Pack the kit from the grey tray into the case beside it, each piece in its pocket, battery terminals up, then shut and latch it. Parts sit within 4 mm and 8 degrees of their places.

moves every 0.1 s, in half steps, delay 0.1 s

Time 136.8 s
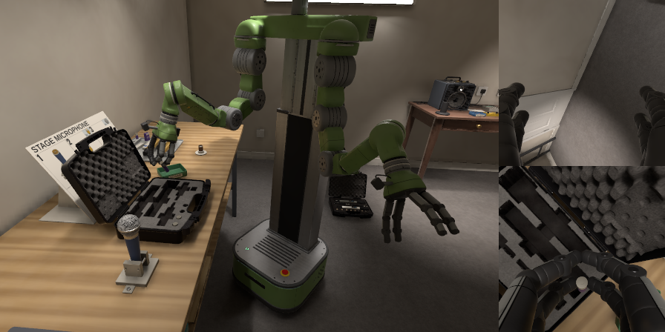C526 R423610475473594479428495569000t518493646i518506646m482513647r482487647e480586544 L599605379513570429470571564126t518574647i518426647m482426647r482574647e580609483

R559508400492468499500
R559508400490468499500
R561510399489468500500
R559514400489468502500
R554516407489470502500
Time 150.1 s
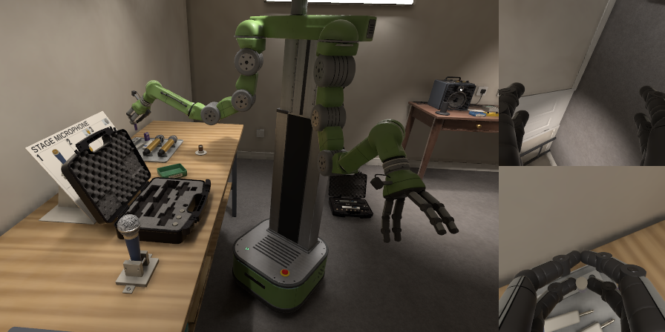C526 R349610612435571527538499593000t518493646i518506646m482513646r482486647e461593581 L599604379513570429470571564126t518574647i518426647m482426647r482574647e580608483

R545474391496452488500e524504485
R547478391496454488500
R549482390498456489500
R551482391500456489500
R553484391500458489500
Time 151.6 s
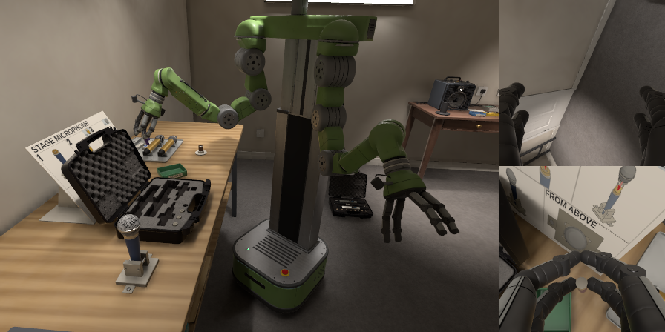C526 R392601524458586471441499581000t518493646i518506646m482513646r482486647e477591564 L599604379513570429470571564126t518574647i518426647m482426647r482574647e580608483

R564508395502476494500
R564508397502480494500
R566510398501482496500
R567512399499484496500
R567514400499486496500
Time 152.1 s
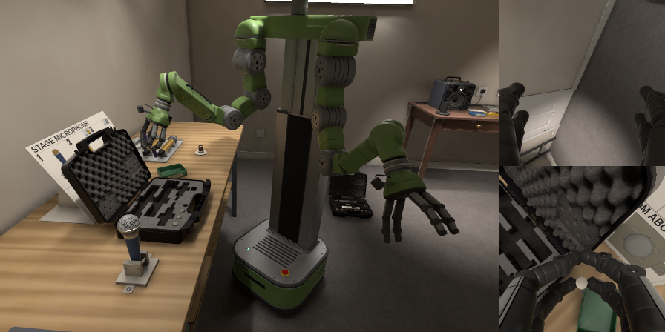C526 R409604496467588467427499569000t518493646i518506646m482513646r482486647e480590556 L599605379513570429470571564126t518574647i518426647m482426647r482574647e580608483

R567514400501486496500e507500462
R567516400501486498500e504502457
R568518403501490498500e507502456 Le501502496
R569520406501492498500
R569522406498494499500
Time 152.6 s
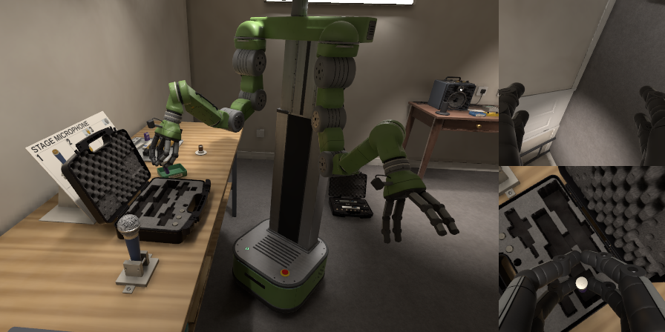C526 R427609469473590465420499561000t518493646i518506646m482513646r482486647e482589545 L599605379513570429470571564126t518574647i518426647m482426647r482574647e580609483

R571524406498494499500
R567526413
R558530425498496499500
R538534452498496499500
R519534477
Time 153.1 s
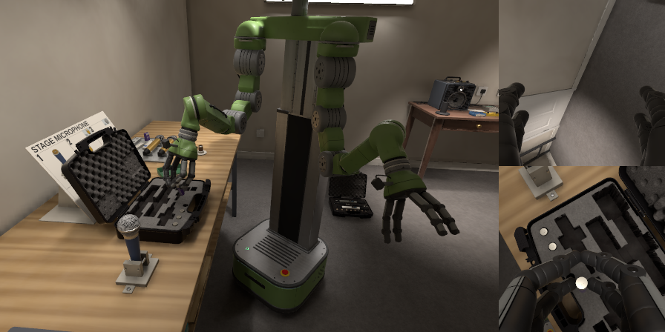C526 R444616445475590465418499557000t518493646i518506646m482513646r482486647e486588535 L599605379513570429470571564126t518574647i518426647m482426647r482574647e580609483

R504520495
R499506502
hold
hold
hold
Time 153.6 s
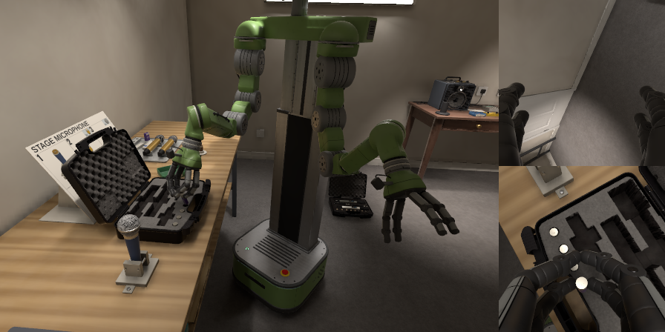C526 R446620444475590464417500557000t518493646i518506646m482513646r482486647e486589535 L599605379513570429470571564126t518574647i518426647m482426647r482574647e580609483

hold
R499498504
hold
R499498504
R499498504
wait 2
R497502501
R496506499
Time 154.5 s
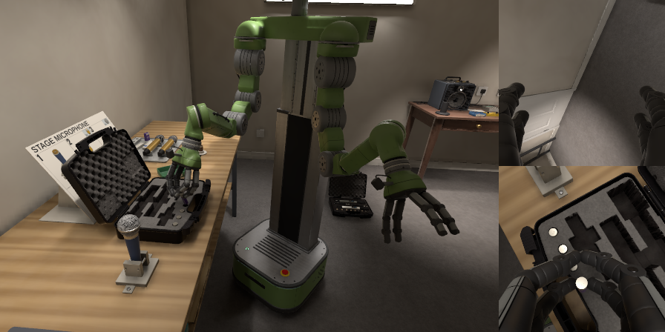C526 R445620444475590464417500556000t518493646i518506646m482513646r482486647e486589535 L599605379513570429470571564126t518574647i518426647m482426647r482574647e580609483

R496506499
R498504499501500498500
R497504501
R499506502499500502500
R504504508492500506500
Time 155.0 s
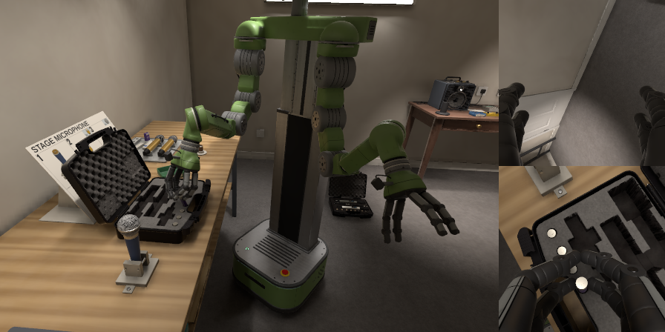C526 R444622443475590464418500557000t518493646i518506646m482513646r482486647e486589534 L599605379513570429470571564126t518574647i518426647m482426647r482574647e580609483

R509504512483500511500
R509504516475500517500
R512508521472500520500
R512510521472500520500
R510514519473500518500
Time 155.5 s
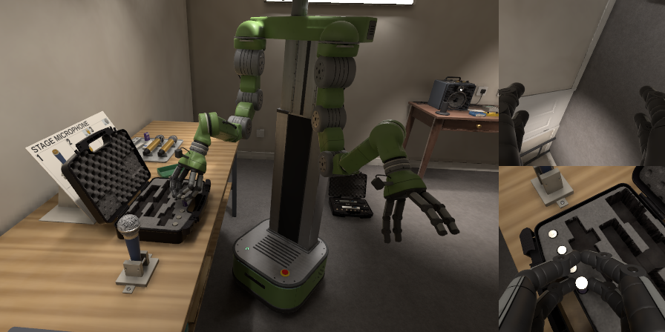C526 R447624446463577447418500557000t518493646i518506646m482513646r482486647e493599549 L599605379513570429470571564126t518574647i518426647m482426647r482574647e580609483

R507516511483500513500
R502520505
R501520503
R499516502
R499510502
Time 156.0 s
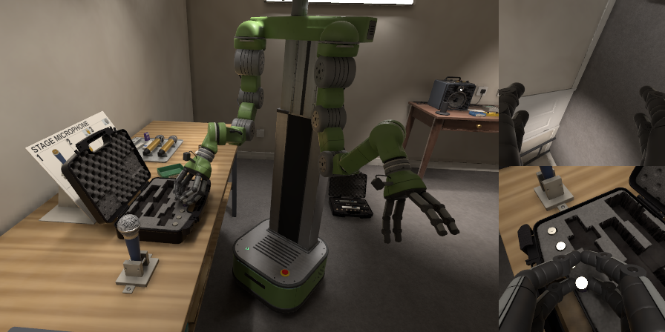C526 R447628447459570442418499557000t518493646i518506646m482513646r482486647e495603555 L599605379513570429470571564126t518574647i518426647m482426647r482574647e580609483

hold
hold
hold
hold
Rt500499500i500501499m500497499r500503499
Rt500494501i500507501m500502500r500499500
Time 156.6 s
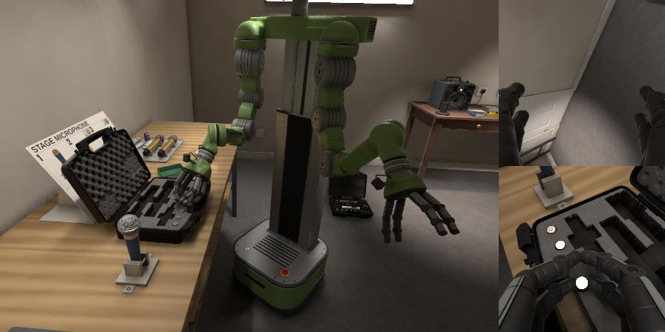C526 R447629447459570441418499557000t518492646i518506646m482513646r482486647e495603555 L599605379513570429470571564126t518574647i518426647m482426647r482574647e580609483

Rt500490501i500511501m500505500r500496500
Ri500510501r500495500
Ri500507500m500504500r500495500
Rr500494501
R501500503m500503501
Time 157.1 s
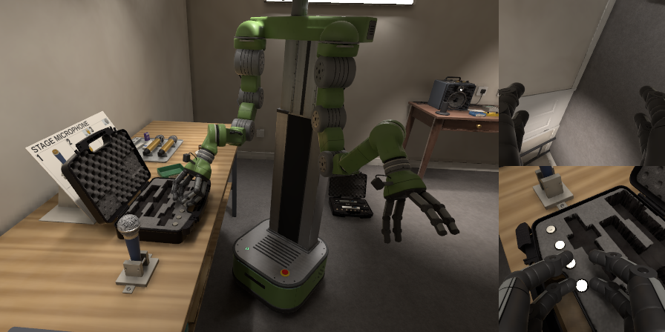C526 R447629447459570442418499557019t518482647i518517647m482517646r482485645e495603555 L599605379513570429470571564126t518574647i518426647m482426647r482574647e580609483

Rr500494502
R501500503
Rr500494502
Rr500494502
Rr500493502
R501498503
R501480504m500499500
R494460511501498498500t500497500i500502500m500501500r500491502
R474452538506494494500t500492500i500508500m500507500r500492500
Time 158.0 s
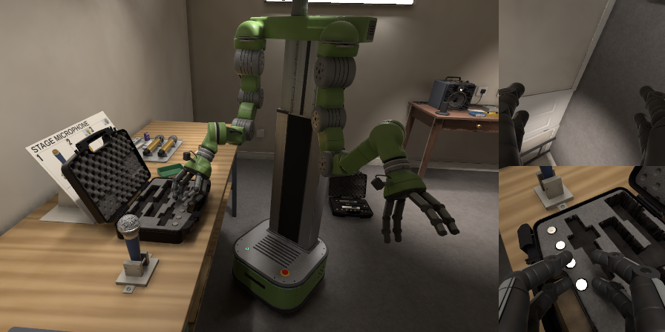C526 R447625448460571442417500556021t518482647i518519647m482519647r482477648e495602555 L599605379513570429470571564126t518574647i518426647m482426647r482574647e580609483

R453460568514488490500t500490500i500509500m500509500r500494499
R437472588519486488500r500497499
R431478599523484489500i500504500e473486505 Le500498500
R430484603523484489500e470486502
R432486603523484489500
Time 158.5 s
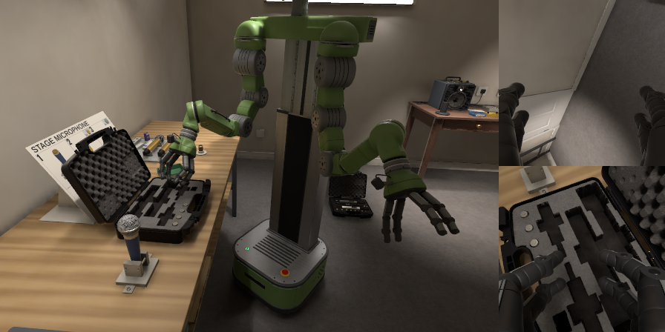C526 R432618471474583450411499545040t518472647i518528647m482528647r482472647e490599558 L599604379513570429470571564126t518574647i518426647m482426647r482574647e580608483

R434488604523484489500
R435490606525484490500
R437490607524486492500
R439492608522486493500
R441494608522486493500
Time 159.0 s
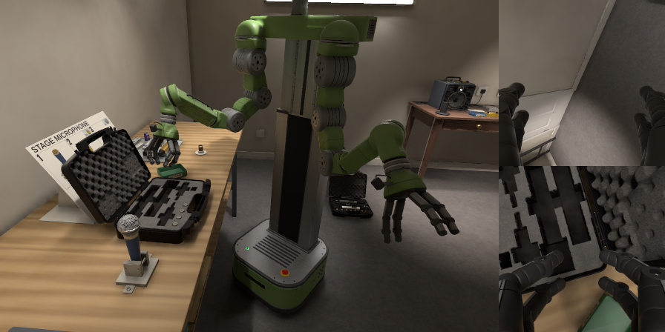C526 R416616498488593465405500532040t518472647i518528647m482528647r482472647e480592560 L599605379513570429470571564126t518574647i518426647m482426647r482574647e580608483

R443494609521488495500e461474508
R443496609521488495500e457480508
R444498612519488494500e461472514 Le500500500
R446500612518490496500e468460518 Le500504500
R450500612518490498500e474458520 Le501504498
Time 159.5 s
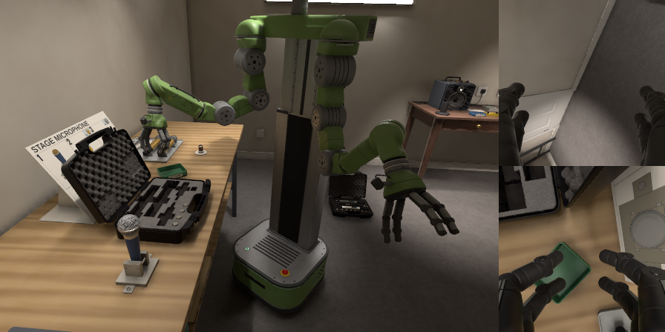C526 R401616528496598480402500521040t518472647i518528647m482528647r482472647e471584564 L599604379513570429470571564126t518574647i518426647m482426647r482574647e580608483

R454502613518490498500e473464522 Le501504498
R456502614515492499500e469474523
R455504616513492498500e470478525 Le500500500
R457506616513492500500e465486526
R459508617513494500500e467494529
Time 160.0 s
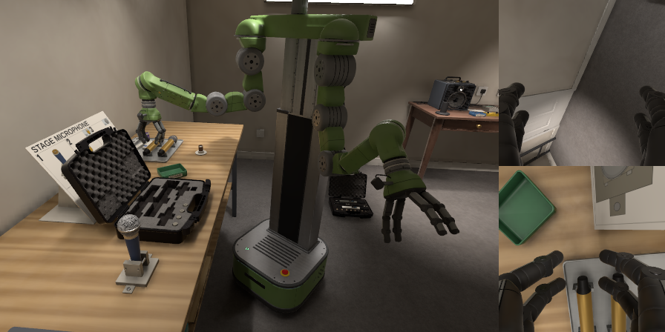C526 R389617558500600491401501512040t518472647i518528647m482528647r482472647e463577570 L599605379513570429470571564126t518574647i518426647m482426647r482574647e580609483

R463510616511496500500e468500531
R466512615508496501500e467506535 Le500498500
R468514616508496501500
R472514611
R478516600506498502500
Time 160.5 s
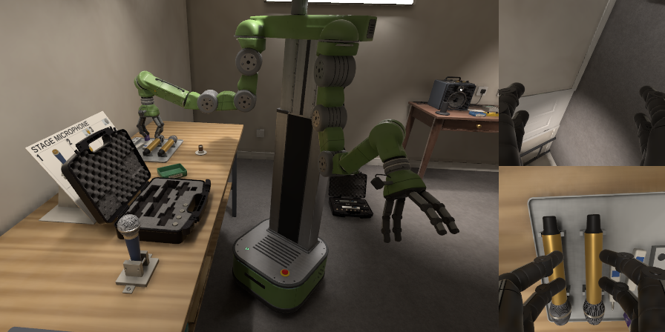C526 R380621588501600498400501509040t518472647i518528647m482528647r482472647e453577580 L599604379513570429470571564126t518574647i518426647m482426647r482574647e580609483

R485518573
R491520544
R497512520
R500502506
hold
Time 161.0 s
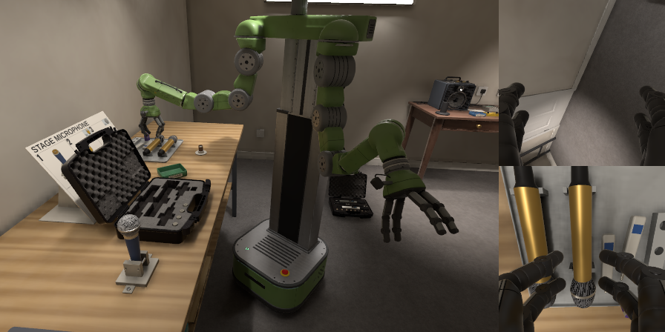C526 R377625599500600500400500508040t518472647i518528647m482528647r482472647e451579584 L599604379513570429470571564126t518574647i518426647m482426647r482574647e580609483

hold
hold
hold
R503500499
hold
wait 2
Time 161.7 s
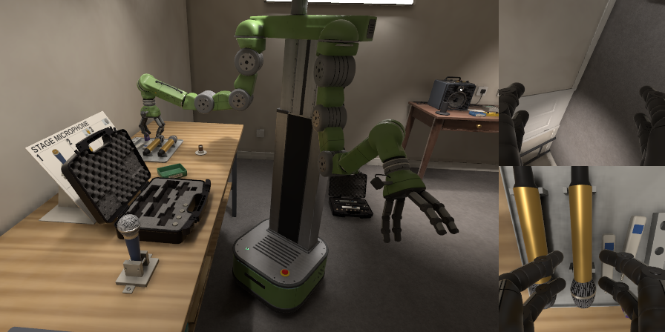C526 R377625599500600500400500508040t518472647i518528647m482528647r482472647e451579584 L599604379513570429470571564126t518574647i518426647m482426647r482574647e580609483

R502516501
R502534501
R502544501
R501546503
R502542501
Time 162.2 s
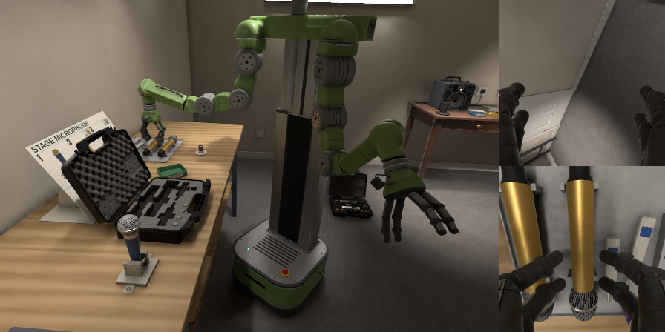C526 R377634599500600500400500508040t518472647i518528647m482528647r482472647e452583584 L599604379513570429470571564126t518574647i518426647m482426647r482574647e580609483

R502532501
R502518501
hold
R502500501500502500500
Rt500504500i500497500m500496500r500503500
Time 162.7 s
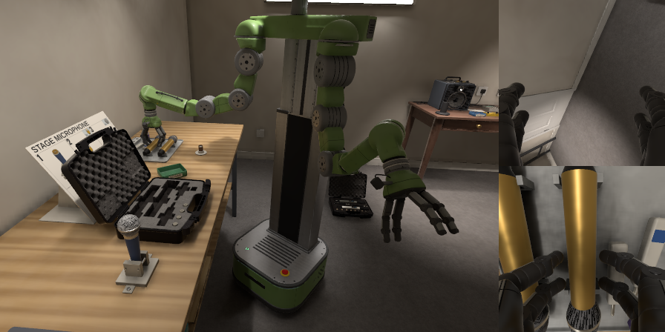C526 R377639599500600500400500509040t518472647i518528647m482528647r482472647e452585584 L599604379513570429470571564126t518574647i518426647m482426647r482574647e580609483

R502498501t500506500i500495500m500494500r500505500
Rt500506500i500495500r500505500
Rt500506500i500495500m500494500r500505500
Rt500501500i500495500m500499500r500505500
Rt500502499i500498499m500497499r500502499
Rt500513495i500483494m500481493r500517494
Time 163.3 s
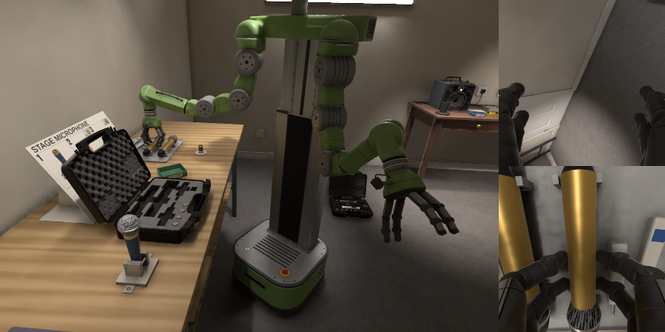C526 R377638599500600500400500509030t518477647i518523647m482524647r482478647e452585584 L599604379513570429470571564126t518574647i518426647m482426647r482574647e580609483

Rt500524490i500469486m500467485r500530486
Rt500527487i500463481m500462480r500536481
Ri500465482m500463481r500535482
Rt500525489r500533484
Rt500525489
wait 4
R500494500
hold
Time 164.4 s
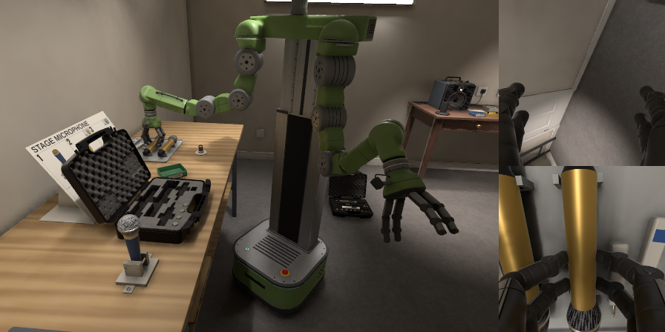C526 R377639599500600500400500509026t518480646i518521646m482522646r482480646e452585584 L599604379513570429470571564126t518574647i518426647m482426647r482574647e580609483

hold
R502496501
hold
R502484501
R502464501
R508438494e499484497
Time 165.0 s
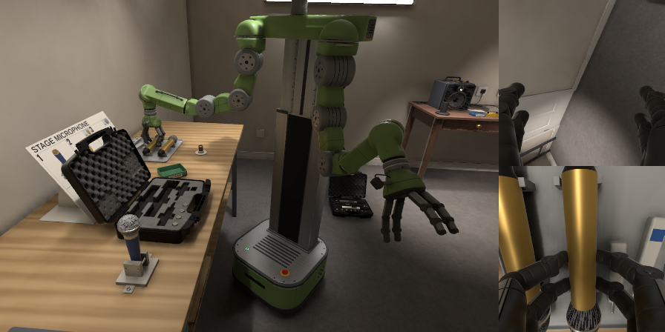C526 R377635599500600500400500509026t518480646i518522646m482522646r482480646e452583584 L599604379513570429470571564126t518574647i518426647m482426647r482574647e580609483

R517416481500498500500
R536424458500496500500
R559456428500494500500
R575486408501494498500
R579496401501492498500
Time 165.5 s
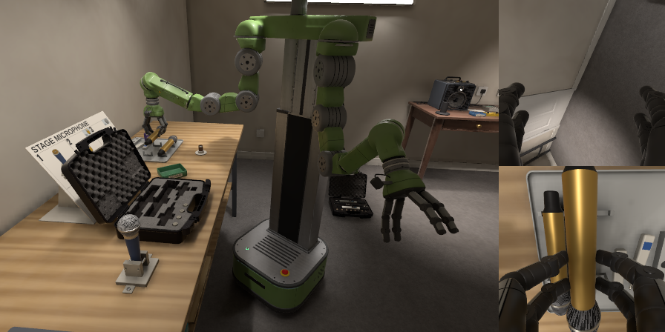C526 R388621585499600501400499505026t518480646i518521646m482521646r482480646e463581578 L599604379513570429470571564126t518574647i518426647m482426647r482574647e580609483

R579498401499490497500
R578500400499488497500
R574500399498486499500
R571500395498480499500
R567498394501476498500e546500484
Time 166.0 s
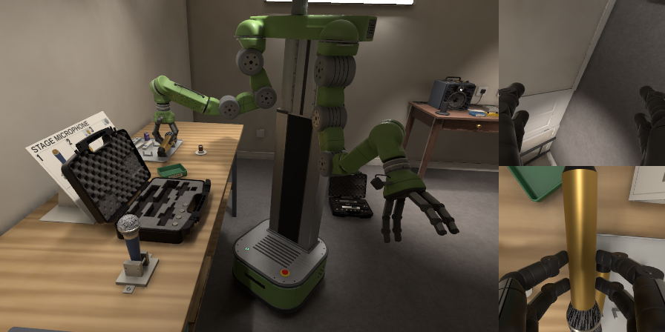C526 R408621558498600501400498493026t518480646i518521646m482521646r482480646e482581571 L599604379513570429470571564126t518574647i518426647m482426647r482574647e580609483

R566498392501474498500e537502485
R564498391498470499500e528500487
R560500390500464500500e519498483
R556500388500458500500e507498479
R551498386501450498500e497500471
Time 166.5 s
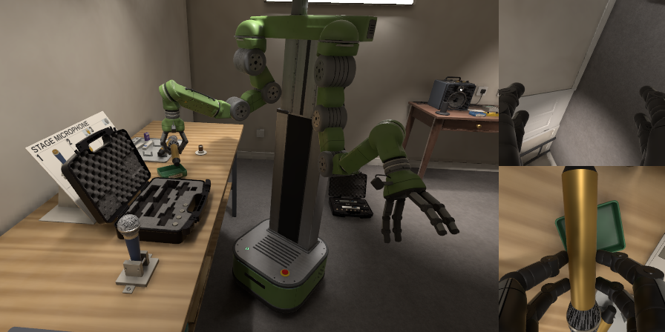C526 R424621528496600502407497463026t518480646i518521646m482521646r482480646e488582566 L599604379513570429470571564126t518574647i518426647m482426647r482574647e580609483

R546498382503444499500e486504461 Le501500498
R542498381502438501500e483498452
R534498385502434501500
R523496393504428501500
R514496401504426501500e478490437
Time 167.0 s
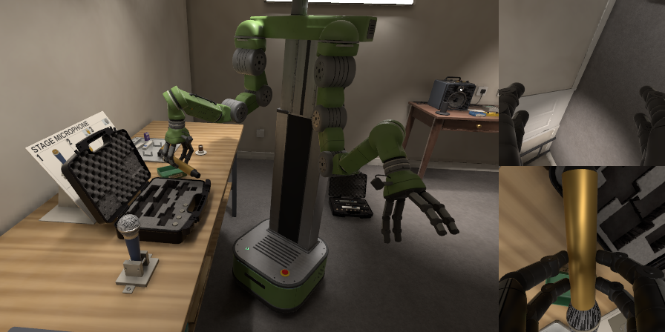C526 R433621498494600503442499419026t518480646i518521646m482521646r482480646e483581553 L599605379513570429470571564126t518574647i518426647m482426647r482574647e580609483

R507496407504424501500e476494434 Le500496500
R501496413504424501500
R494496421506424502500
R487496430506424502500
R480496436506424502500
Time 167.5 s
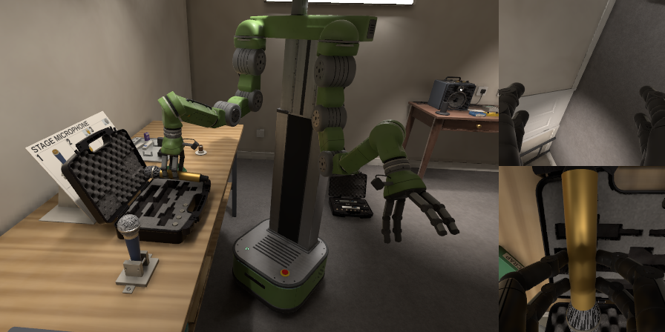C526 R432620476491599505507505400026t518480646i518521646m482521646r482480646e477580536 L599605379513570429470571564126t518574647i518426647m482426647r482574647e580609483

R479496440506426500500
R475496445508426501500
R471496450508424503500
R465496454508424503500
R460496458510426501500
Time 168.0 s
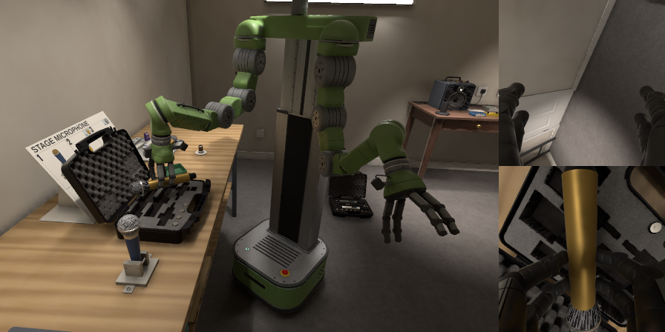C526 R424620461487599506568513428026t518480646i518521646m482521646r482480646e470577522 L599605379513570429470571564126t518574647i518426647m482426647r482574647e580609483

R456496463511426500500
R455498465510426501500
R456502468508432501500
R466510475506446500500
R479522486504466501500
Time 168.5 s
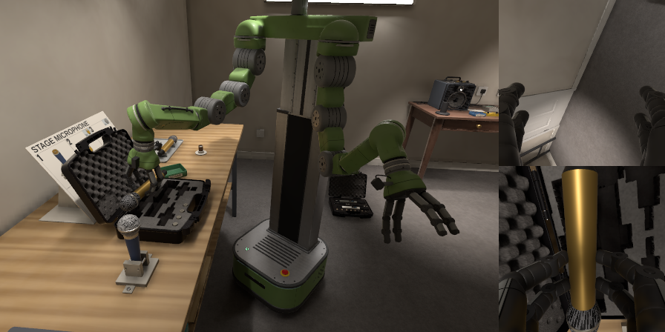C526 R413621451485599507597517482026t518480646i518521646m482521646r482480646e463569512 L599605379513570429470571564126t518574647i518426647m482426647r482574647e580609483

R491524497501482503500
hold
hold
R501498503
hold
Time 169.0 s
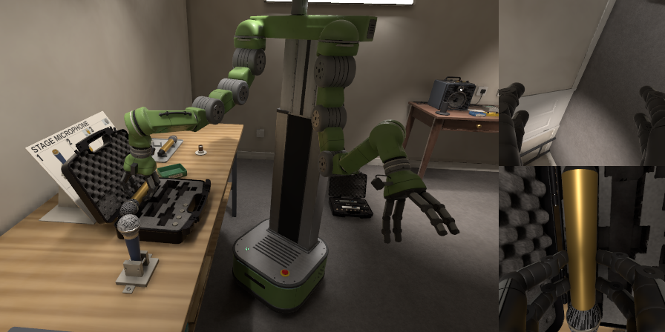C526 R412625450483598506598518490026t518480646i518521646m482521646r482480646e463570512 L599605379513570429470571564126t518574647i518426647m482426647r482574647e580609483

R499500504
R498502506497498501500
R498506506
R501514504498500499500
R499518502
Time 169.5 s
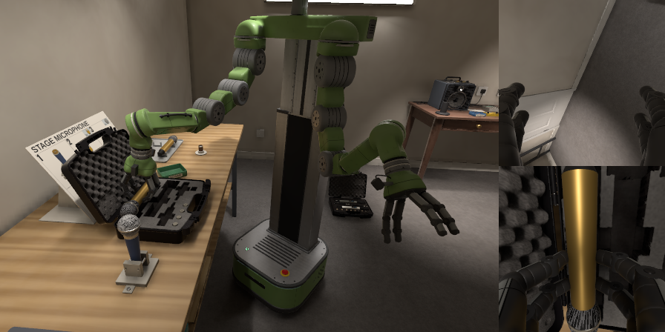C526 R412627450483598505598518490026t518480646i518521646m482521646r482480646e463571513 L599605379513570429470571564126t518574647i518426647m482426647r482574647e580609483

R499518502
R500512500
R501504496
R501500496497500501500
R501500503496498501500
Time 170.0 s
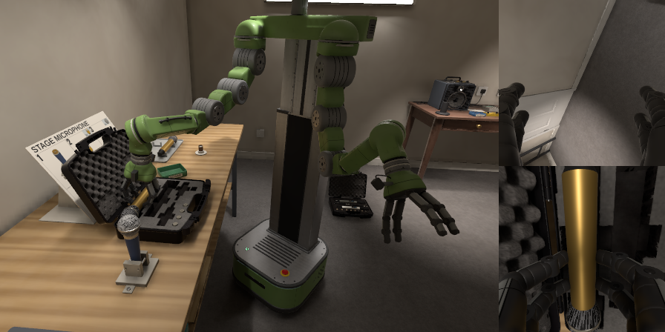C526 R411631449483598505598518490026t518480646i518521646m482521646r482480646e463571512 L599605379513570429470571564126t518574647i518426647m482426647r482574647e580609483

R500500506494498500500
R500500506494500500500
R501498504496500501500
hold
hold
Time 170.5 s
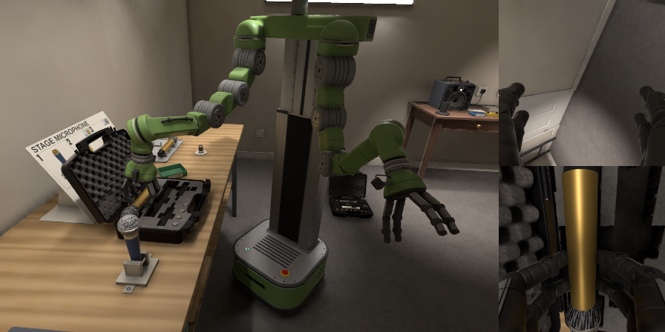C526 R411631450482598501598518490026t518480646i518521646m482521646r482480646e464574515 L599605379513570429470571564126t518574647i518426647m482426647r482574647e580609483

hold
hold
R502498505
R502500505
R501500504
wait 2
Rt500513496i500481493m500480493r500518494
Rt500501500i500499500m500499500r500501500
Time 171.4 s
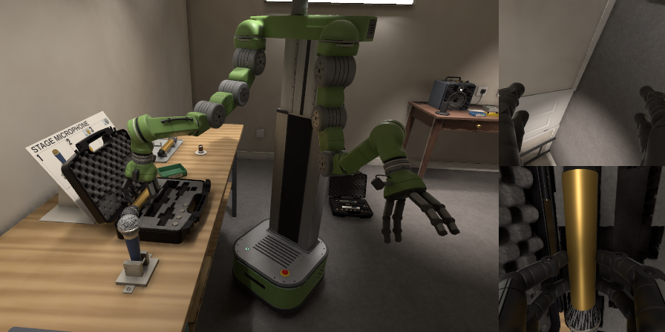C526 R411631450483598501598517490026t518480646i518521646m482521646r482479646e464574515 L599605379513570429470571564126t518574647i518426647m482426647r482574647e580609483

Rt500499500i500501500m500501500r500499500
Rt500499499i500502500m500502500r500500499
Rt500499499i500503500m500503500r500500499
Rt500499499i500504500m500504500r500499499
Rt500498500i500505501m500505501r500498500
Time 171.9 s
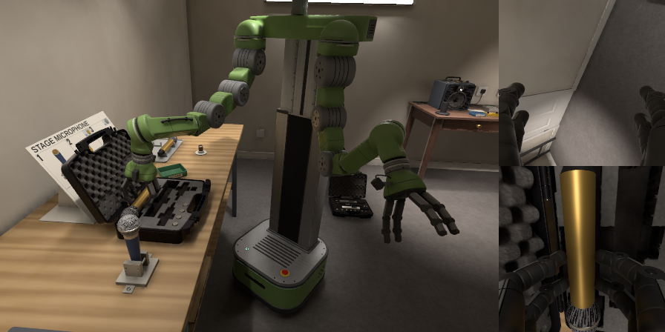C526 R411631450483598501598517490031t518476646i518523646m482523646r482477646e464574515 L599605379513570429470571564126t518574647i518426647m482426647r482574647e580609483

hold
Ri500504501m500504501
R501502503m500505501
Ri500504501
Ri500504501
Ri500505501
R501492504m500505501
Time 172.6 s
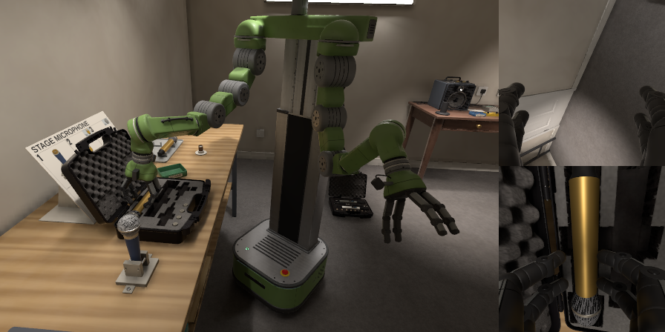C526 R411631450483598501598517490035t518474646i518525646m482525646r482475646e464574515 L599605379513570429470571564126t518574647i518426647m482426647r482574647e580609483

R500472506
R501454526t500499500i500502500m500503500r500498500
R507450558499500497500t500498500i500499499m500500499
R511462591i500499500m500498500r500498501e511546555
R508472611501500496500i500499500e509552565
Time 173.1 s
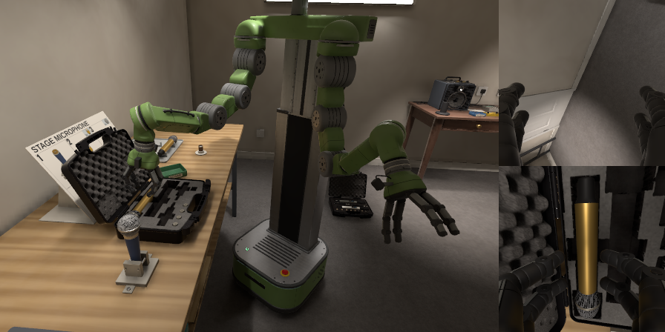C526 R413622460483599500598517490040t518473646i518529646m482529647r482473646e466580522 L599605379513570429470570564126t518574647i518426647m482426647r482574647e580609483

R507482619502500494500m500499500r500499500e513540570 Le498500499
R504486620502500494500e516518576 Le498502499
R503490620502500494500e522498578 Le499502497
R500490621502500494500e525486579 Le499502497
R497492622502500494500
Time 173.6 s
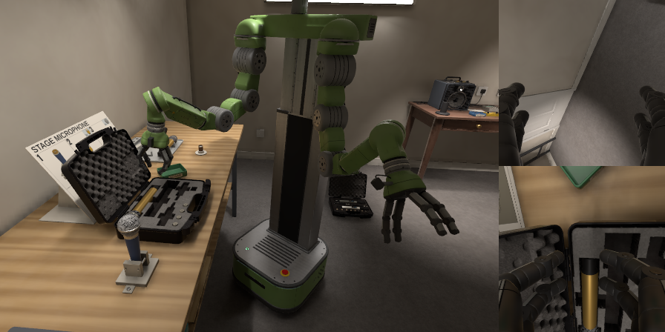C526 R414618491487599499599513490040t518472646i518528647m482528647r482473646e472585544 L599605379513570429470571564126t518574647i518426647m482426647r482574647e580609483

R496494621502500494500
R494496621502500494500
R490496619502500494500
R487498621502500494500
R487500621502500494500
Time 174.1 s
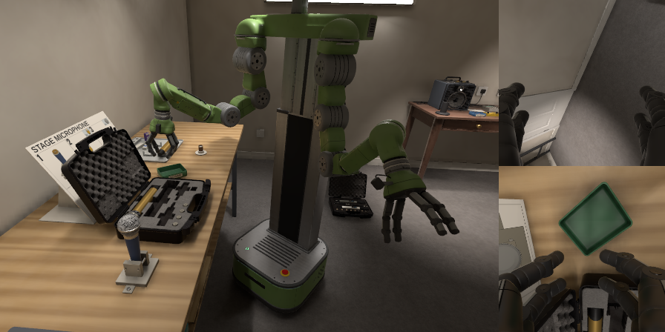C526 R412617523491600499599509491040t518472646i518528647m482528647r482472646e478586560 L599605379513570429470571564126t518574647i518426647m482426647r482574647e580609483

R485502620502500494500
R483504621
R481506621501500496500
R480506618501500496500e505476529 Le500502500
R478508617502500494500e499470527 Le500504500
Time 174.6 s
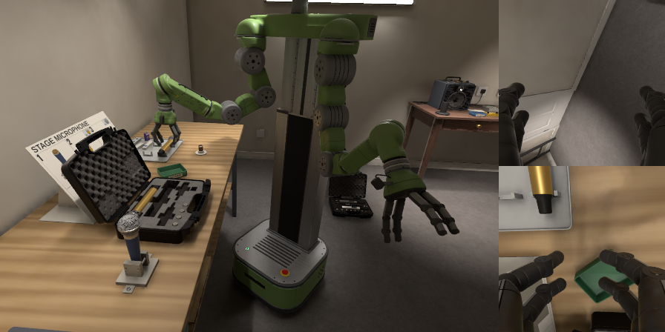C526 R408618554495600499599505491040t518472646i518528647m482528647r482472646e480585570 L599604379513570429470571564126t518574647i518426647m482426647r482574647e580609483

R475508619e485486524
R472510617503500497500
R470512617
R469514612501500498500
R471514602501500498500
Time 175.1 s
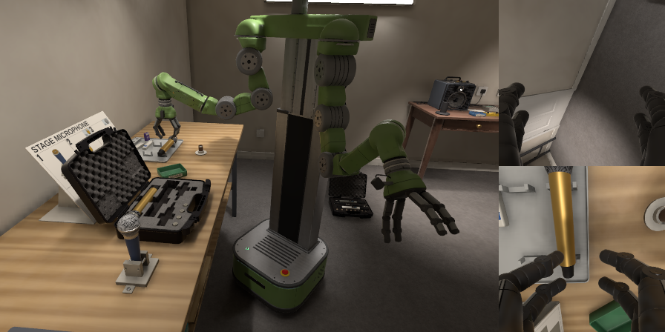C526 R400621584499600499600501491040t518472646i518528647m482528647r482472646e474584577 L599604379513570429470571564126t518574647i518426647m482426647r482574647e580609482

R475516582
R485520554503500499500
R494518530
hold
R499500502
